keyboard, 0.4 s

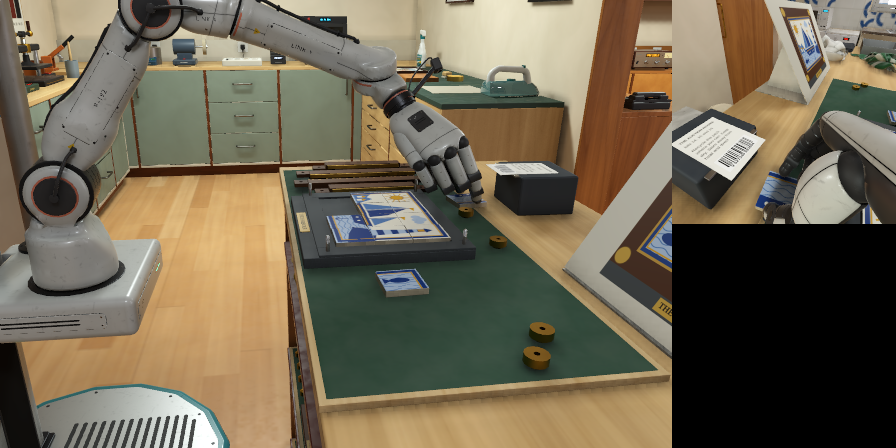R 253 309 1003, 48 86 14, 27 1 -96, 24, tips 21 35 176, 22 98 178, 9 62 105, -14 57 94, -30 56 84. Base. Camera 346, 0 36 93, 100 -1 0

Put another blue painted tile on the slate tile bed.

> x11 thumb 0 6 -1 index 0 -8 -1
